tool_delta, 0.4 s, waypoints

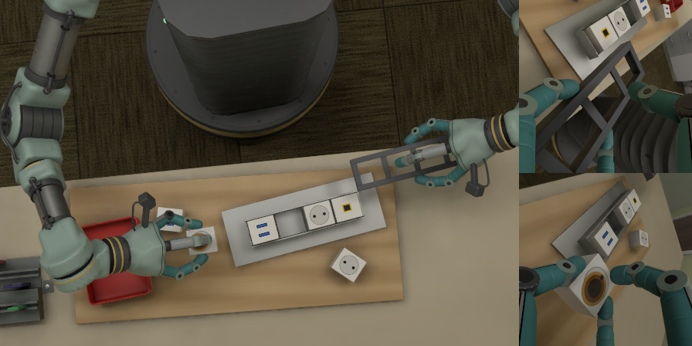R -93 1225 -8, 82 56 14, 42 -42 -81, 36, tips 0 -31 147, 12 7 141, -29 16 147. L 278 1224 133, -73 65 -20, -64 -76 -16, 58, tips 0 34 147, 33 -19 147, -34 -20 147. Base. Camera 1354, 1 100 9, 100 -1 0

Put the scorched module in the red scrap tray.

R439470407499499501485t501513496i500500500m513483493 L500500500500500500485t500500500i455505480m545505480 B501500501
